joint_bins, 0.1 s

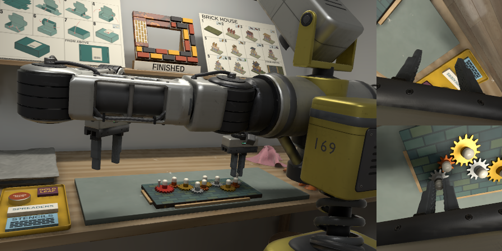R joints 83 29 -94 108 -98 85 -98, 388 -72 70, 0 0 -100, 4 100 0, 14. L joints 98 86 -95 121 92 -93 71, 339 369 149, 0 0 -100, -58 81 0, 60. Torso joints 387. Base. Camera -444 549 404, 87 -45 -18, -44 -89 9

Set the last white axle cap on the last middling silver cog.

128 128 128 128 128 128 128 0 128 128 128 128 128 128 128 139 128 128 128 128
